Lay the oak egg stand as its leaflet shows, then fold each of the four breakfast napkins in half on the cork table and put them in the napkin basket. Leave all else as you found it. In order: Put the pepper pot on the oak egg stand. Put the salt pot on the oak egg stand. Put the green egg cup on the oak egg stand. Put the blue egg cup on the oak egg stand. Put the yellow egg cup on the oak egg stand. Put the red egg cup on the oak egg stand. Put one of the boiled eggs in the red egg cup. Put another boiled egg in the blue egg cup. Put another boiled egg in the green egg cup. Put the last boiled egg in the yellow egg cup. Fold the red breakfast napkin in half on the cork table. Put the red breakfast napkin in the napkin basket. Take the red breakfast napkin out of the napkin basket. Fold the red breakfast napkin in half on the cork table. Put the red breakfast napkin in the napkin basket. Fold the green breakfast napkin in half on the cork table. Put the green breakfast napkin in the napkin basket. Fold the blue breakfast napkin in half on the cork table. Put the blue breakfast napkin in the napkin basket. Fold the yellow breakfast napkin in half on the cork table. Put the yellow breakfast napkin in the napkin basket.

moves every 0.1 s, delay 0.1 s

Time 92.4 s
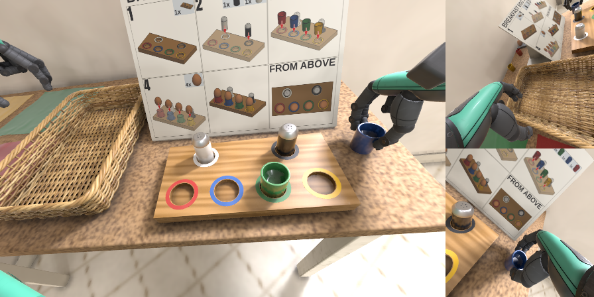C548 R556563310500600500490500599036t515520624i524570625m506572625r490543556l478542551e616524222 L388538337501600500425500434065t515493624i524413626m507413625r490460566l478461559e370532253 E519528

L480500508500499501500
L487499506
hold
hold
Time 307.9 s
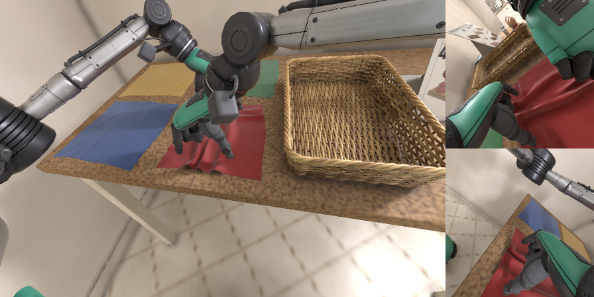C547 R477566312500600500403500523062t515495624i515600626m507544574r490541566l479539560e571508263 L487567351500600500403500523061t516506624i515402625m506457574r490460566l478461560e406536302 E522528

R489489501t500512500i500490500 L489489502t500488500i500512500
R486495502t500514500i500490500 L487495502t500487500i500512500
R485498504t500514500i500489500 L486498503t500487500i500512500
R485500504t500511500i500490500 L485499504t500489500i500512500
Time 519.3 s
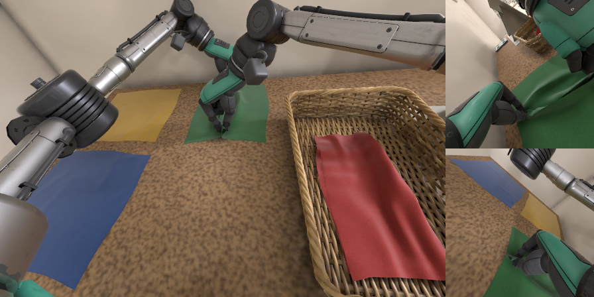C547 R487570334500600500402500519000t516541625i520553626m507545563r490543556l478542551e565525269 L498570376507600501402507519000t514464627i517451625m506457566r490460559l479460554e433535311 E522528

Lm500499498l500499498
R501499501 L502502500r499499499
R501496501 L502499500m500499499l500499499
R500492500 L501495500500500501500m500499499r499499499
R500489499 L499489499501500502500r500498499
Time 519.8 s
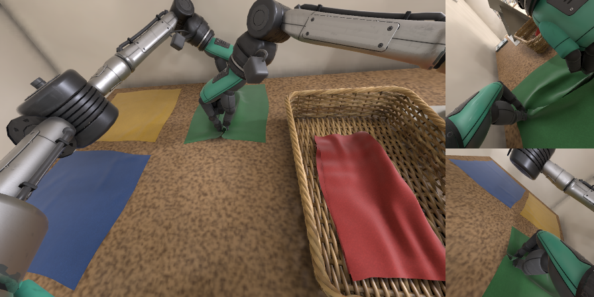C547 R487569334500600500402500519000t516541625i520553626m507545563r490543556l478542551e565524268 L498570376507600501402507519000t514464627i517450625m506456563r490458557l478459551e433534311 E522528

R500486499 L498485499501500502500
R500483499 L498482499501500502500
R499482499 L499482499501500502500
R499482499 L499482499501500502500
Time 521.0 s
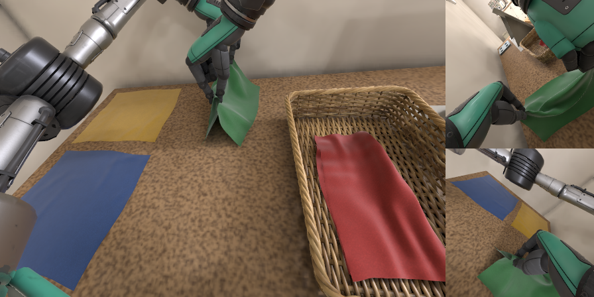C547 R487548333500600500402500519000t516541625i520553626m507545563r490543556l478542551e562515267 L496548375502600506402501519000t513462626i517450625m506455563r490457556l478458551e433524311 E522528

R499488499 L499487498
R500491499 L500491499501500500500
R500495499 L500495500
hold
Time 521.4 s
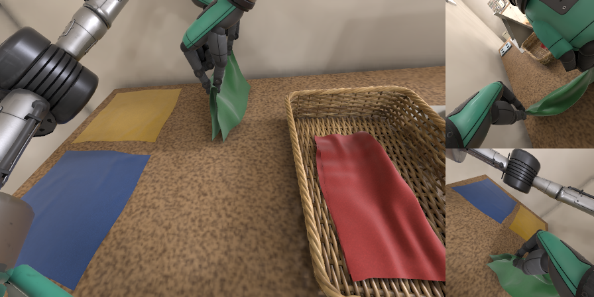C547 R486543333500600500402500519000t516541625i520553626m507545563r490543556l478542551e561513267 L495543374501600508402500519000t513462626i517450625m506455563r490457556l478458551e433521310 E522528

R500499500
hold
hold
hold
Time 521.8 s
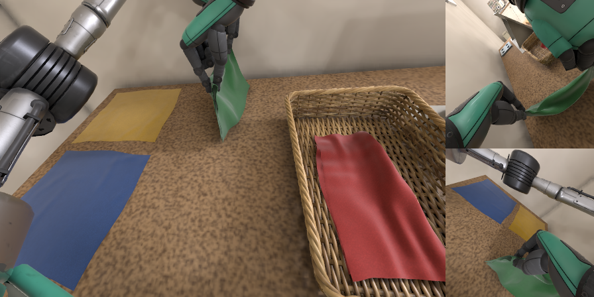C547 R486542333500600500402500519000t516541625i520553626m507545563r490543556l478542551e561512267 L495542374501600509402500519000t513462626i517450625m506455563r490457556l478458551e433521310 E522528

hold
hold
hold
B494496503
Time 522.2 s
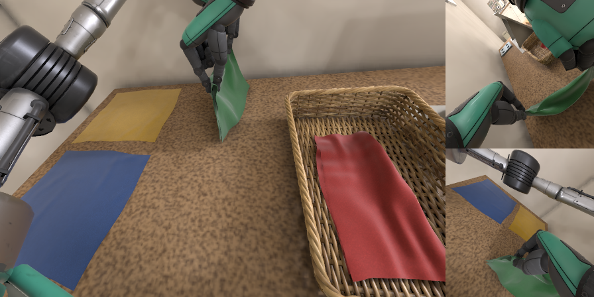C547 R486542333500600500402500519000t516541625i520553626m507545563r490543556l478542551e561512267 L495542374501600509402500519000t513462626i517450625m506455563r490457556l478458551e433521310 E522528

B482490508
B468482513
B459476516
B453473519
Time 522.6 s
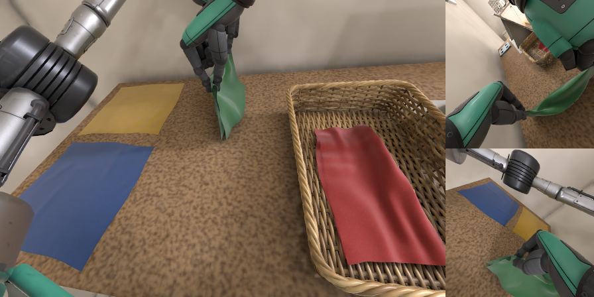C548 R486543332500600499402500519000t516541625i520553626m507545563r490543556l478542551e561512264 L495543374501600508402500519000t513462626i517450625m506455563r490457556l478458551e433521306 E522528

B453472520
B456474518
B464479515
B475486510
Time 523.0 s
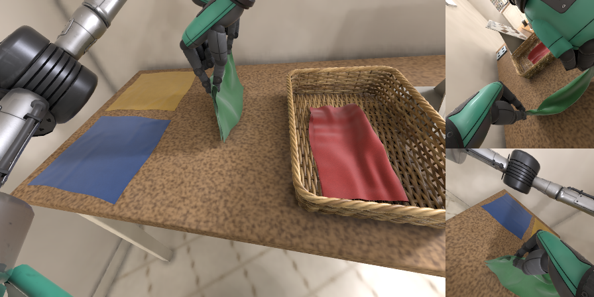C547 R486542333500600500402500519000t516541625i520553626m507545563r490543556l478542551e561513268 L495542375501600509402500519000t513462626i517450625m506455563r490457556l478458551e433521311 E522528

R499501502 B488493505
hold
hold
hold
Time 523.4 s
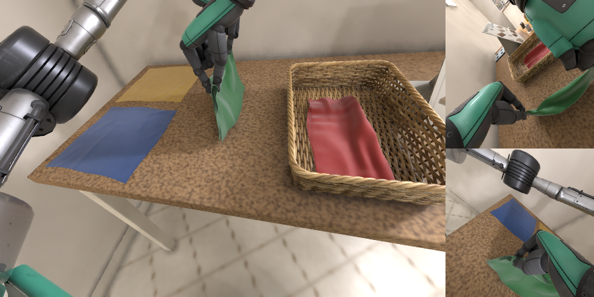C547 R486542333500600500402500519000t516541625i520553626m507545563r490543556l478542551e561513268 L495542375501600509402500519000t513462626i517450625m506455563r490457556l478458551e433521311 E522528

hold
hold
hold
hold
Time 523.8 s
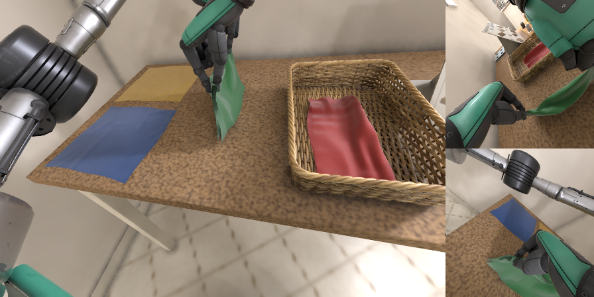C547 R486542333500600500402500519000t516541625i520553626m507545563r490543556l478542551e561512268 L495542375502600509402500519000t513462626i517450625m506455563r490457556l478458551e433521311 E522528

hold
hold
hold
hold
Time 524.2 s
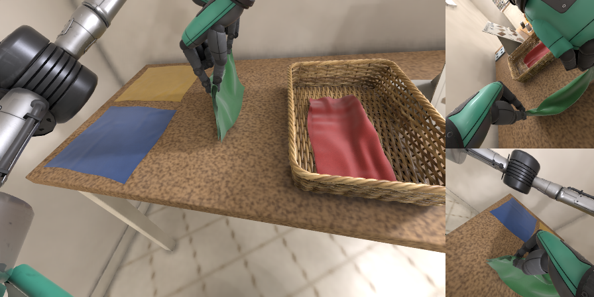C547 R486542333500600500402500519000t516541625i520553626m507545563r490543556l478542551e561512267 L495542374501600508402500519000t513462626i517450625m506455563r490457556l478458551e433521310 E522528

hold
hold
hold
hold
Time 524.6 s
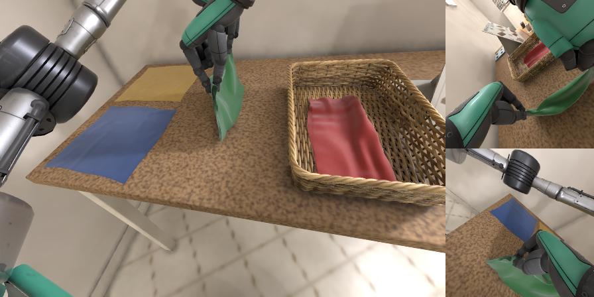C547 R486542333500600500402500519000t516541625i520553626m507545563r490543556l478542551e561512267 L495542374501600508402500519000t513462626i517450625m506455563r490457556l478458551e433521310 E522528

hold
R497499498 L497499498
R493498497 L493497497
R489496496 L489496496499500500500
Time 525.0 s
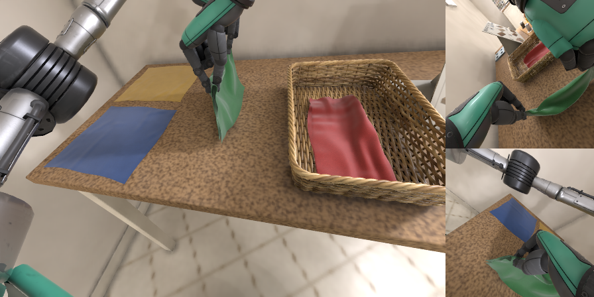C547 R486542332500600500402500519000t516541625i520553626m507545563r490543556l478542551e561512267 L495542374501600509402500519000t513462626i517450625m506455563r490457556l478458551e432521310 E522528

R486495495500501500500 L487495494498501500500
R484494493e493492499 L485494493
R482494492500501500500e491487498 L483493493499501500500
R481493492e489487498 L481492492498501500500
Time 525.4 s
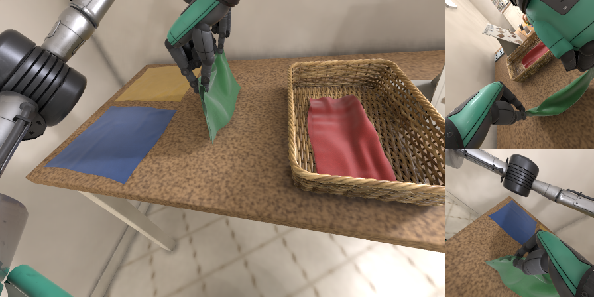C547 R481541331500600500402500520000t516541625i520553626m507545563r490543556l478542551e558510267 L490541372501600507402500520000t513462626i517450625m506455563r490457556l478458551e428521310 E522528

R481493493500501500500 L481492492498501500500
R481494492 L481494492498501501500
R482495492500501500500 L482496492498502501500
R481497492 L482498492
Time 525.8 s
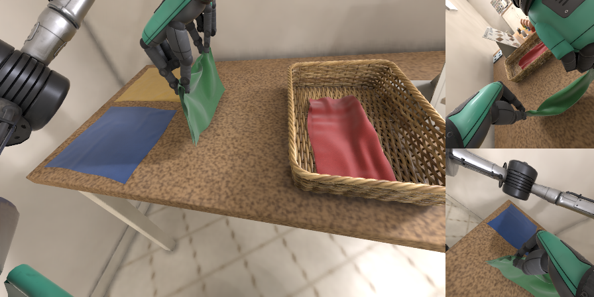C547 R472538327500600500402500521000t516541625i520553626m507545563r490543556l478542551e553507267 L481538369501600505402500521000t513462626i517450625m506455563r490457556l478458551e422521308 E522528

R481499491 L482500491498500500500
R481503490 L482504491
R484506490 L485507491498500501500
R489510490500501501500 L492511491498500502500
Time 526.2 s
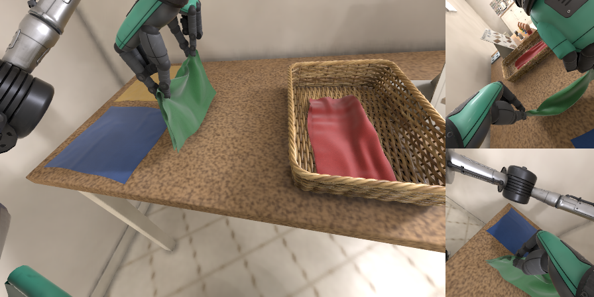C547 R464538324500600500402500522000t516541625i520553626m507545563r490543556l478542551e549506267 L473538365501600503403500522000t513462626i517450625m506455563r490457556l478458551e415523306 E522528

R496512490501501502500 L501513491
R506513492501500503500 L509513493499500502500
R514512494500500503500e523504499 L515511495500500503500
R518512496500500503500e524504498 L518512496500500503500e504500502
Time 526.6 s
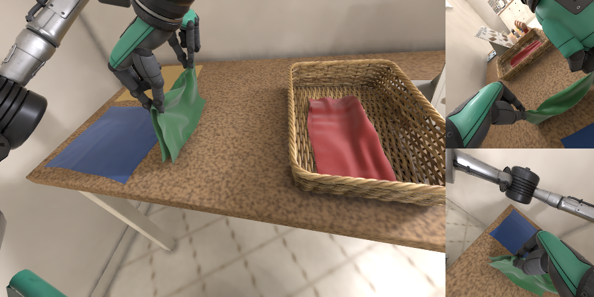C547 R462543320498600501403498522000t516541625i520553626m507545563r490543556l478542551e553507267 L473543362498600501403498522000t513462626i517450625m506455563r490457556l478458551e411526305 E522528

R518512496501500503500e524509499 L518513496500500503500
R517512496501500502500e523511498 L517511496501500502500
R517512496500500502500 L516512496501500502500
R516512496500500502500 L516513496501500502500
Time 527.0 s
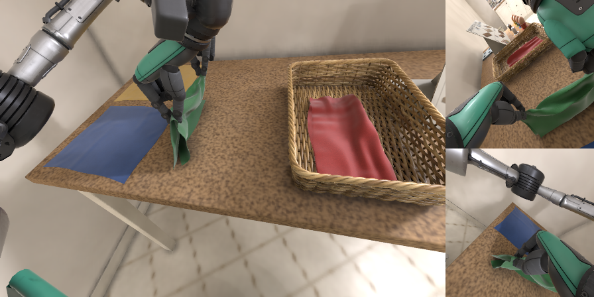C547 R469548318494600502403494523000t516541625i520553626m507545563r490543556l478542551e563510266 L480548360494600501403494522000t513462626i517450625m506455563r490457556l478458551e413526306 E522528

R516513496500500503500 L516514496501500502500
R516514496500500503500 L516513496501500502500
R516514497500499502500 L515513497500500503500
R516514497500499502500 L515513497500500503500
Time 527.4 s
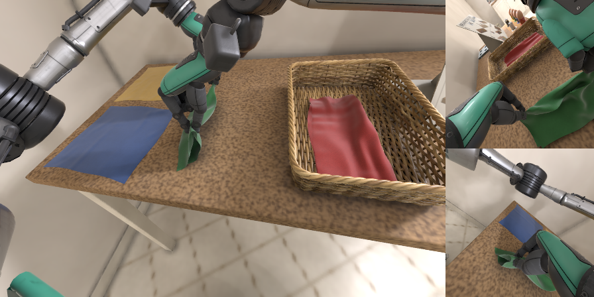C547 R476554316490599502403490523000t516540625i520553626m507545563r490543556l478542551e573515264 L487554358490599503403490522000t513462626i517450625m506455563r490457556l478458551e416528307 E522528

R516513496501500502500 L516513496501500502500
R516513496e517505492 L515513496
R515513496 L515513496500500499500
R515513496499500499500 L514513497500500498500
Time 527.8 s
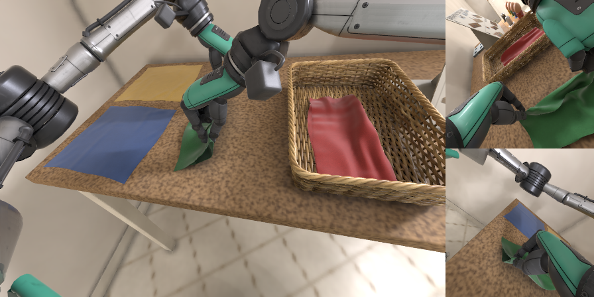C547 R483560315487599503403487522000t516540625i520553626m507545563r490543556l478542551e580519261 L493560357487599503403487522000t513462626i517450625m506455563r490457556l478458551e419530308 E522528

R515514496499500498500 L514513497500500498500
R513511497499500497500 L513511497500500498500
R511509498 L512510497500500498500
R508507498500500498500 L508507498500500498500
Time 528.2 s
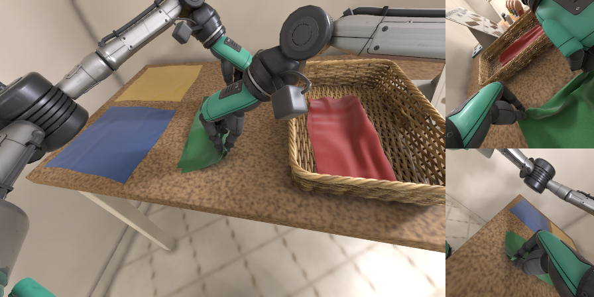C547 R489566313490599502403490522000t516540625i520553626m507545563r490543556l478542551e584521259 L499566356490599503403489522000t513462626i517450625m506455563r490457556l478458551e421533309 E522528

R506505498 L505505498
R503502499 L503502499
hold
hold
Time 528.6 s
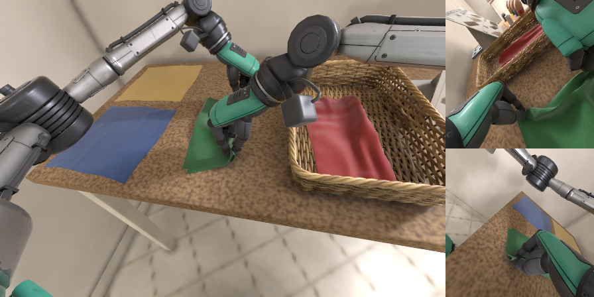C547 R492568313491600502403491522000t516540625i520553626m507545563r490543556l478542551e586522258 L502569355491600502403491522000t513462626i517450625m506455563r490457556l478458551e422534309 E522528

hold
hold
R500496500 L500496499500500499500
R501492500499500499500 L500492499499500498500
R500488499499500498500 L500488499499500498500
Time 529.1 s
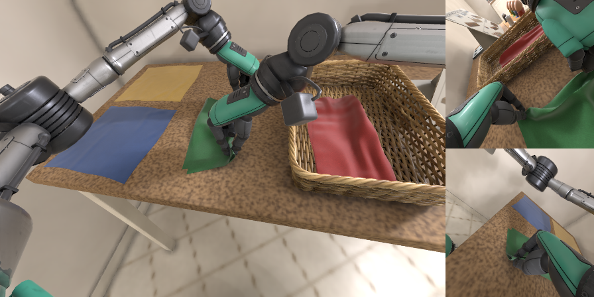C547 R492567313492600502403491522000t516540625i520553626m507545563r490543556l478542551e586522258 L502568355492600502403492522000t513462626i517450625m506455563r490457556l478458551e422534309 E522528

R500486500500500497500e495487501 L500486500500500498500
R500483500500500496500e494484501 L500483499500500497500e498492500
R500481500499500496500e493485501 L499480499499500496500
R500480500499500497500 L500479499499500496500
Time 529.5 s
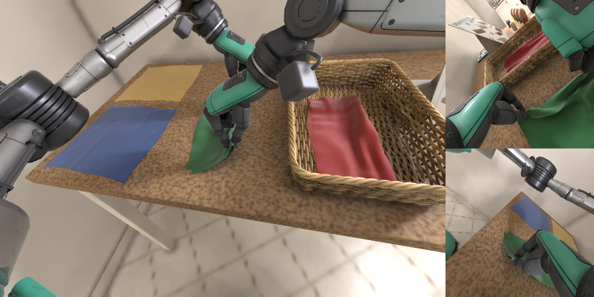C547 R492561313496600501403496522000t516541625i520553626m507545563r490543556l478542551e584517258 L502561355496600501403496522000t513462626i517450625m506455563r490457556l478458551e421532309 E522528

R501479500500500497500 L500480499499500497500
R501480499 L501480500
R501480500 L501479500
R500480500 L501480499
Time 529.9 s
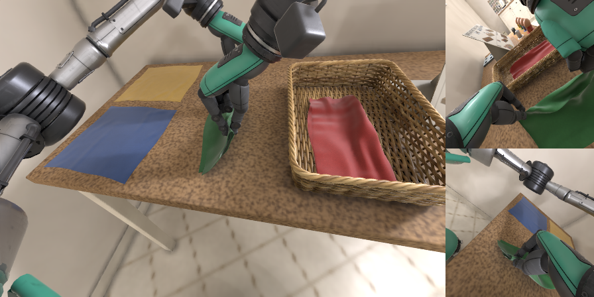C547 R493552313500600500403500522000t516541625i520553626m507545563r490543556l478542551e582513258 L503553355500600500403500522000t513462626i517450625m506455563r490457556l478458551e422530309 E522528

R500480499 L501480499
R501480499 L501480499
R501480500e498489497 L501479499
R501480500499500500500 L501479499
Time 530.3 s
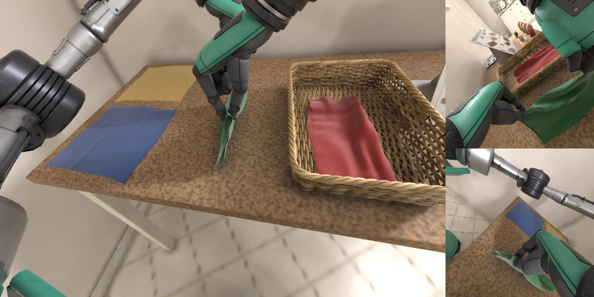C547 R493545313500600501403500522000t516541625i520553626m507545563r490543556l478542551e581510258 L503545354500600500403500522000t513462626i517450625m506455563r490457556l478458551e424526309 E522528

R499482500 L499482500
R493491501500500499500 L493491502500500499500
R487502502500500498500 L487501502500500498500
R484509503500500498500 L484508503499500498500
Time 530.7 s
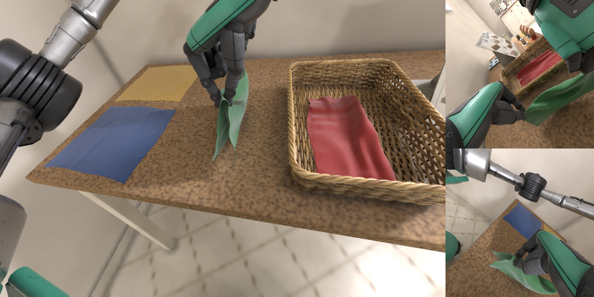C547 R491538313501600500403501522000t516541625i520553626m507545563r490543556l478542551e579506258 L501538355501600500403500522000t513462626i517450625m506455563r490457556l478458551e425523309 E522528

R484511504500500498500 L484512504499500498500e486505496
R485512503500500498500 L485513503
R485513502500500498500 L486512502500500498500
R485513503 L486513503
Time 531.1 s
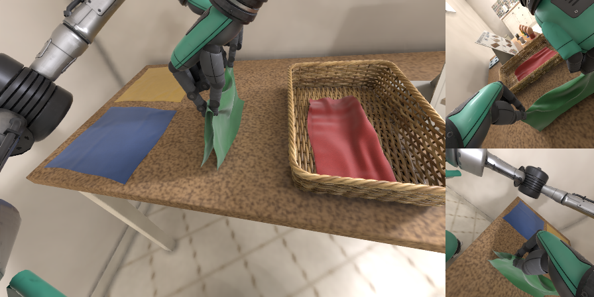C547 R485544315504600499403504522000t515541625i520553626m507545563r490543556l478542551e573507261 L495544356503600499403503522000t513462626i517450625m506455563r490457556l478458551e420526308 E522528

R485512503500500499500 L485513504500500498500
R486513503499500498500 L485513503
R486513502 L485513502499500499500
R486513503500500499500e486499504 L485513502499500498500
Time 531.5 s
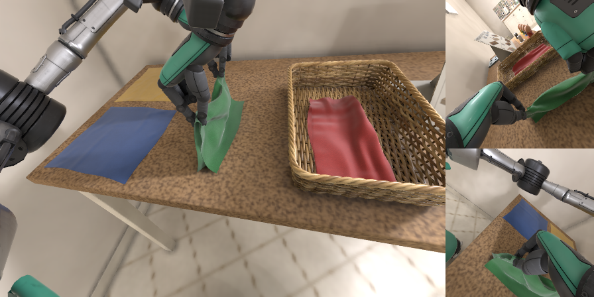C547 R478550316506600498403507522000t515541625i520553626m507545563r490543556l478542551e567509264 L489550358506600499403506522000t513462626i517450625m506455563r490457556l478458551e414530306 E522528

R486513503500500498500e485500504 L486513503
R485512503 L485513503500500499500
R485513502500500499500 L486513503500500499500
R486513502 L486513503499500498500
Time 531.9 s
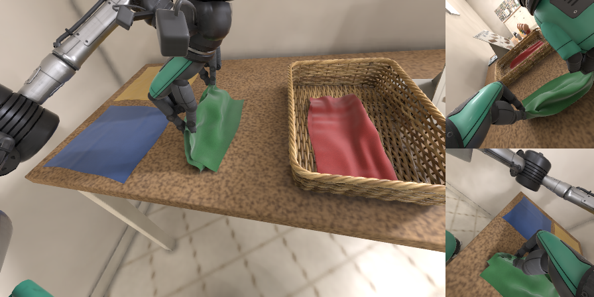C547 R472555317508600497403509522000t515541625i520553626m507545563r490543556l478542551e560509266 L482555359508600498403508522000t513462626i517450625m506455563r490457556l478458551e410533304 E522528

R486513502501500499500 L486513503e492502495
R487513503 L485513503500500501500
R486513503500500502500 L486512502501500502500
R487513503501500503500 L487514502501500503500
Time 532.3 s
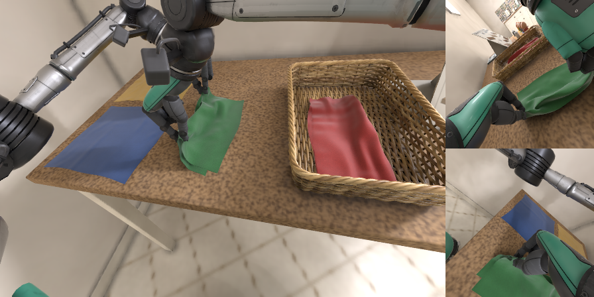C547 R466561319509600498403510522000t515541625i520553626m507545563r490543556l478542551e554512268 L476561361509600498403509523000t513462626i517450625m506455563r490457556l478458551e407534303 E522528

R487512502501500503500 L487513503501500503500
R488511502501501503500e495513503 L488512502500500503500
R490509501e496514503 L490509502500500502500
R493507501501500502500e497509502 L493507501501500502500
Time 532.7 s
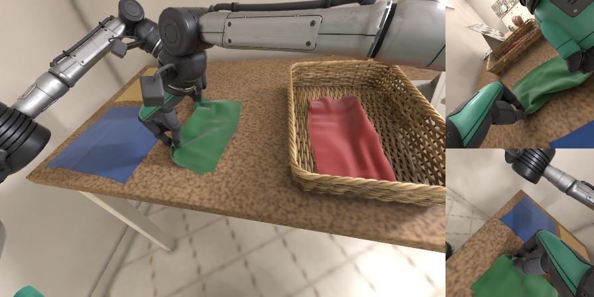C547 R461566320505600499403506522000t515541625i520553626m507545563r490543556l478542551e551517270 L471566362505600499403505523000t513462626i517450625m506455563r490457556l478458551e405536301 E522528

R495505501 L495505501
R497501501 L497501500
R499501499
L500500500
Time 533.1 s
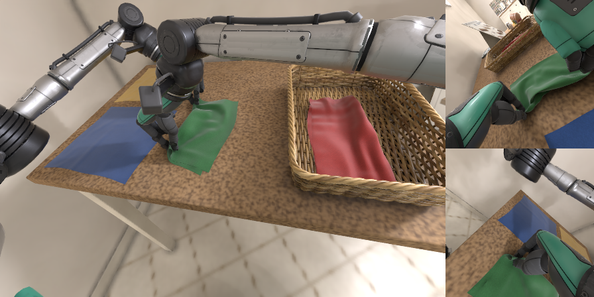C547 R459568321504600499403504522000t515541625i520553626m507545563r490543556l478542551e550520271 L469569362503600500403503523000t513462626i517450625m506455563r490457556l478458551e404536301 E522528

hold
R500500500
R499501500500500499500 L499501499499500498500
R498502500499500497500 L497503499499500497500
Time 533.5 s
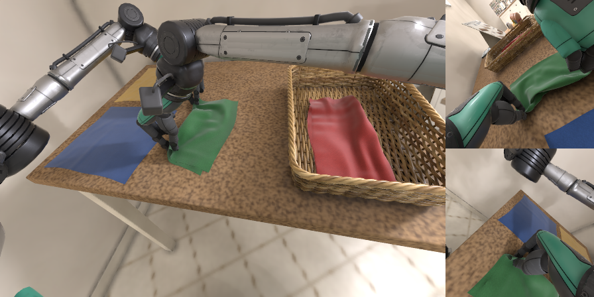C547 R459568321504600499403504522000t515541625i520553626m507545563r490543556l478542551e550520271 L469569362504600499403504523000t513462626i517450625m506455563r490457556l478458551e404536301 E522528

R499502500499500497500
L499500500500500499500
hold
hold
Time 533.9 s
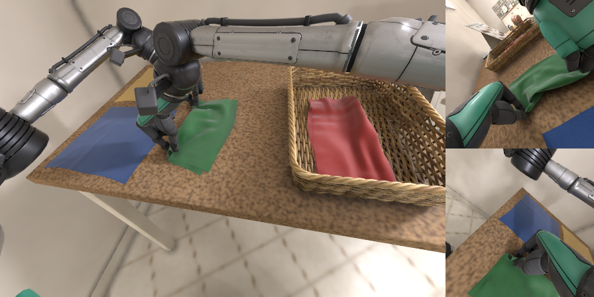C547 R459569321507600498403507522000t515541625i520553626m507545563r490543556l478542551e548520271 L468570362507600498403507522000t513462626i517450625m506455563r490457556l478458551e403537300 E522528

hold
R501499500500500498500t500512496i499487495m500500501l500500501 L501500499500500498500t503483495i502512495m500500501r500501501
R502499499499500497500t500502498i498496498m500499505r500498503l500500503 L502500499499500496500t502495498i500501499m500501505r500502503l500501501
R502500499499500497500t500492499i497508499m500498508r500497507l501498506 L502500499t502508498i499487500m500499507r500501505l500501504
R503500499500500499500t501490499i497516501m500500506r500498509l501498507 L503499499t502513498i498483500m500501509r500502506l501502505
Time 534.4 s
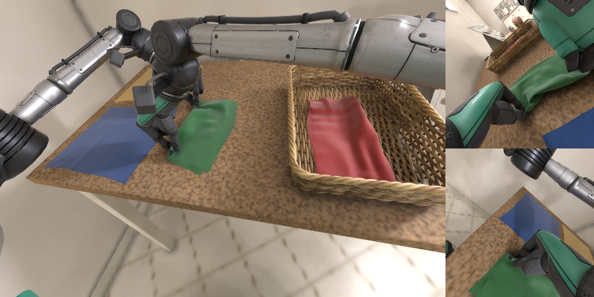C547 R459569321509600498403509522000t514539625i517552626m507544564r490543557l478542552e547519271 L469570362509600498403510522000t513462626i517449625m506455564r490458557l478458551e403538300 E522528

R504499499t501490500i497519500m500500506 L504499499t501514498i498482500m500502505r500501504
R504499499i499508499m500500505l500499503 L503499499t500508499i499491500m500501504r500500502l500501502
R503499499t500498500i500500499m500499503 L503499499t500503500r500500502l500500502
R503500499m500500501r500500501 L503500499m500500502r500500502
